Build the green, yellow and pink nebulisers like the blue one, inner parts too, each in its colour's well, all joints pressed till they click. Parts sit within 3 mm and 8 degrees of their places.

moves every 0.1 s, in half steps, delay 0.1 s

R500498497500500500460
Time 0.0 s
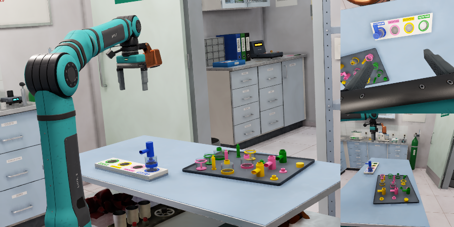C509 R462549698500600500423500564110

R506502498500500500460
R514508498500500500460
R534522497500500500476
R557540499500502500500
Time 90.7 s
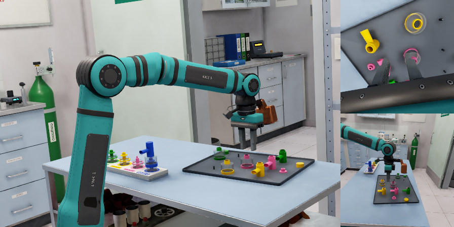C509 R565608665500600500429500571034

R623510454
R596506464
R569504473
R540500486
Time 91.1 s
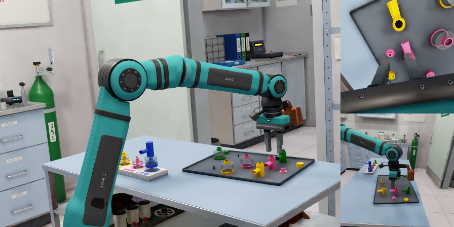C509 R586610657500600500429500571034

hold
hold
hold
hold
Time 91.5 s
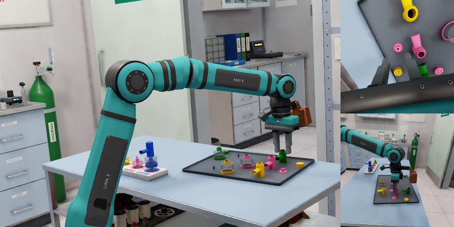C509 R591610656500600500429500570034

hold
hold
R494496503
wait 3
R497498500
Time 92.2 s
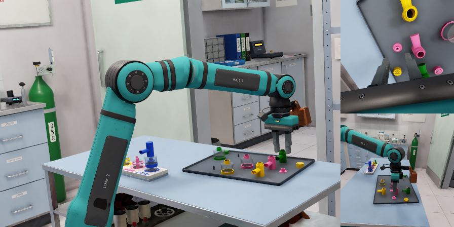C509 R591610656500600500429500570034

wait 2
R497506500
R496518499
R496540499
R497558500
R497566500
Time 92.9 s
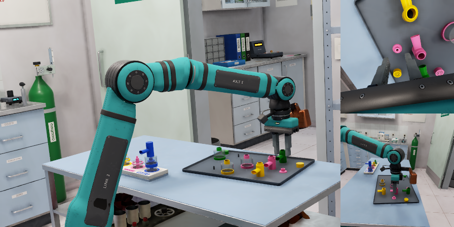C509 R590613656500600500429500570034

R497566500
R497552500
R497536500
R497518500
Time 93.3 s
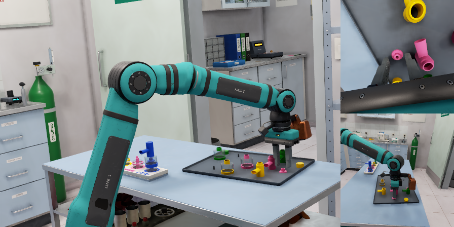C509 R590623656500600500429500570034

hold
hold
hold
R499498499500500500475
